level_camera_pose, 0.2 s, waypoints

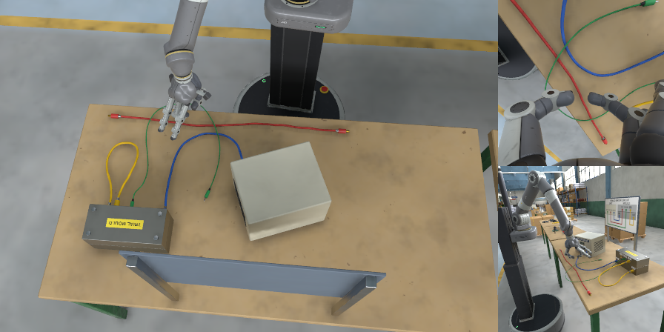R -254 1435 847, -1 99 -17, -58 -14 -80, 21, tips 0 -23 158, 30 124 157, 0 21 160, -30 121 160. Base. Camera 2408, -3 91 40, 100 3 0
R436859462499599483442486420021t500500500i500500500m500500500r500500500 B500500500

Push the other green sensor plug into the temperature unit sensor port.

R439858453490597477434476428022t500500501r500504496
